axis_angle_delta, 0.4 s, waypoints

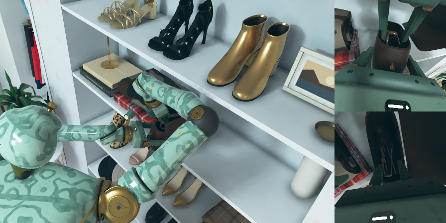R 436 -357 1304, 9 -40 -91, -92 -39 8, 40. L 428 -332 1258, 31 -93 -20, -95 -32 0, 89. Camera -452 -345 2071, 78 -1 -62, 3 -100 6

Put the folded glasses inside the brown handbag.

right position: 0.0 0.0 -0.3; rotation: 0.95 0.33 0.01 0.5; gripper: 5.5
left position: 0.0 0.0 0.1; gripper: 8.6
